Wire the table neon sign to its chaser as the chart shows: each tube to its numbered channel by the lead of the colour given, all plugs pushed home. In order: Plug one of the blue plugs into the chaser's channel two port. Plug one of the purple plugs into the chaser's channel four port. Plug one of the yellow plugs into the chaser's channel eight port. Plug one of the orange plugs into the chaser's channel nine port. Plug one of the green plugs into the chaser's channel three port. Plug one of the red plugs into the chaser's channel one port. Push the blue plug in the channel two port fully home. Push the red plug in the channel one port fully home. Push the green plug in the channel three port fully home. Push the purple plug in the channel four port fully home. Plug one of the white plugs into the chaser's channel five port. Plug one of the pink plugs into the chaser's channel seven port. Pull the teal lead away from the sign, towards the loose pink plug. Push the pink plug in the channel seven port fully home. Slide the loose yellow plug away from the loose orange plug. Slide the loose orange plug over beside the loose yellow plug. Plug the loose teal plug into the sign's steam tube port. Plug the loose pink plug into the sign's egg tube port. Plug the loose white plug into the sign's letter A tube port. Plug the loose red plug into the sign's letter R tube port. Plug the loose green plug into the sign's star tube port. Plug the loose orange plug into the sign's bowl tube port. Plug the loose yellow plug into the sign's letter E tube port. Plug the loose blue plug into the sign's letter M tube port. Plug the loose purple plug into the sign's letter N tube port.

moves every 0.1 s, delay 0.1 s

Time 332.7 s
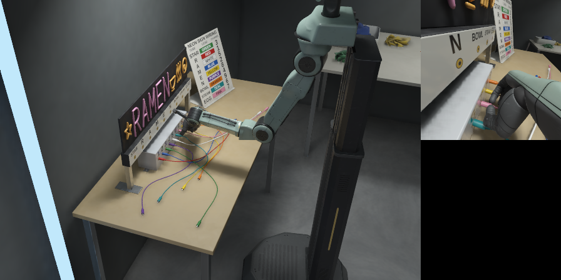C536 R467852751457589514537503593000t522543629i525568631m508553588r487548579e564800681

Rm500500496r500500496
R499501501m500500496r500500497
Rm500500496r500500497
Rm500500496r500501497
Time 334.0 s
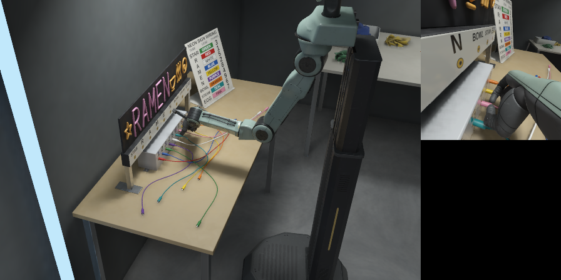C536 R467852751457589514538503593000t522543629i524568631m508554577r487551568e563799681

hold
R495500502
R496500502
hold
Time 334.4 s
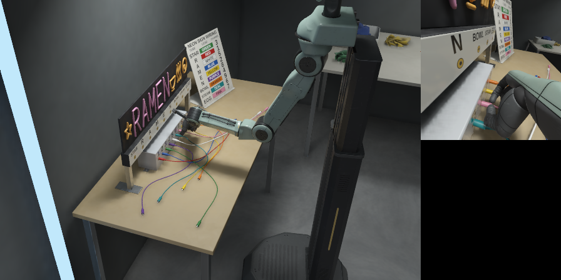C536 R467852751457589514538503593000t521544629i524568631m508554577r487551568e563799681

hold
R495500501501500500500
R495500501503500499500
R494500501503499499500
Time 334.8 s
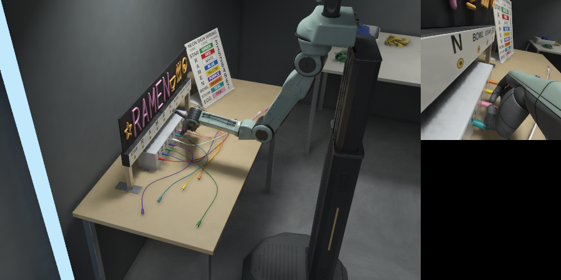C536 R467852751457589515538503592000t521544629i524568631m508554577r487551568e563799681

R493500501
R493500501501500500500
hold
R494500501
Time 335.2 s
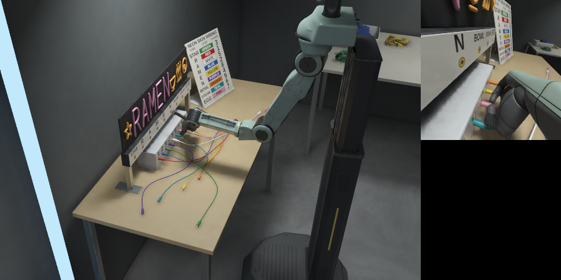C536 R467852751458589517538500593000t521544629i524569631m508554577r487551568e563799681

R495500501
hold
hold
R496500501t502511495i502490494
R497500500t500499500i500499500
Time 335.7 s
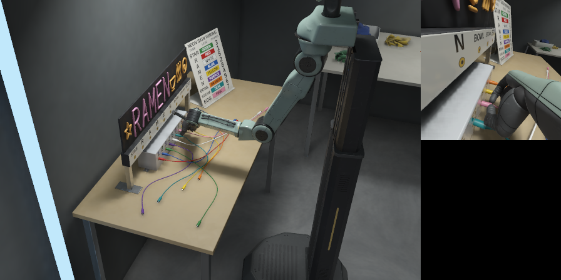C536 R467852751458589517538500593000t521544629i524569631m508554577r487551568e563799681

R498500500i500501500
R499500500
R500499500t501498500i500502500
R500498499
